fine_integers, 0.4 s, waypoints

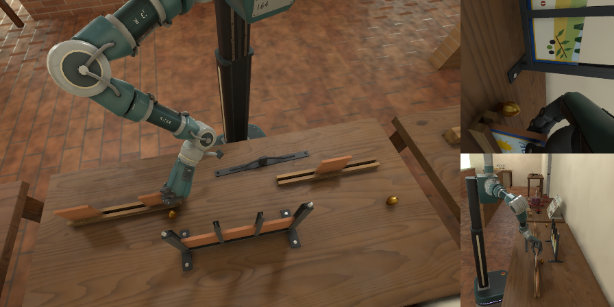R 317 -471 91, -23 -73 -64, 95 -30 0, 4, tips 15 35 124, 24 54 125, 7 54 125, -10 43 56, -22 42 51. Base. Camera 639 -394 775, -45 21 -87, 47 88 -3
31745,-47115,9067,19864,14558,-9299,414,1511,3488,12402,2408,5381,12528,695,5423,12519,-976,4272,5604,-2186,4165,5092,0,0,0

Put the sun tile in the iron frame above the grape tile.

31675,-47085,9317,19874,14596,-9293,1006,1514,3122,12427,2411,5627,12549,679,5671,12529,-992,4217,5656,-2154,4167,5091,3,-4,1
